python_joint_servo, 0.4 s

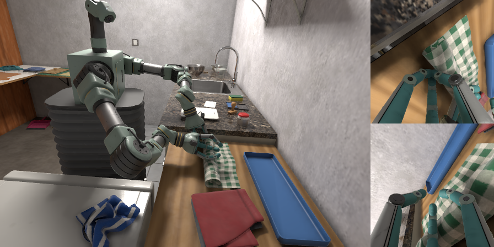R joints 50 57 -88 128 3 -100 -50, 540 -295 69, 97 -18 -18, -18 3 -98, 31, tips 0 -23 147, 20 13 147, -20 13 147. L joints 85 -3 -101 91 -142 80 69, 497 -166 22, 35 -25 -90, 91 -13 39, 0, tips 0 5 147, 5 -4 147, -5 -4 147. Torso joints 352. Base. Camera 297 -1001 512, 12 90 -41, 99 -11 6
right.servo_j([0.867, 0.990, -1.528, 2.241, 0.053, -1.751, -0.871])
right.gripper.move(0.031)
right.move_thumb(0.000, -0.023, 0.147)
right.move_index(0.020, 0.013, 0.147)
right.move_middle(-0.020, 0.013, 0.147)
left.servo_j([1.488, -0.051, -1.759, 1.587, -2.476, 1.399, 1.197])
left.gripper.move(0.000)
left.move_thumb(0.000, 0.005, 0.147)
left.move_index(0.005, -0.004, 0.147)
left.move_middle(-0.005, -0.004, 0.147)
torso.move(0.352)
base.move(0.000, 0.000, 0.000)

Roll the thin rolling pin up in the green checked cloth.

right.servo_j([0.887, 0.968, -1.566, 2.155, 0.014, -1.693, -0.845])
right.gripper.move(0.030)
right.move_middle(-0.020, 0.012, 0.147)
left.servo_j([1.481, -0.052, -1.755, 1.552, -2.476, 1.375, 1.178])
left.gripper.move(0.046)
left.move_thumb(0.000, -0.024, 0.125)
left.move_index(-0.030, 0.017, 0.112)
left.move_middle(0.029, 0.017, 0.113)
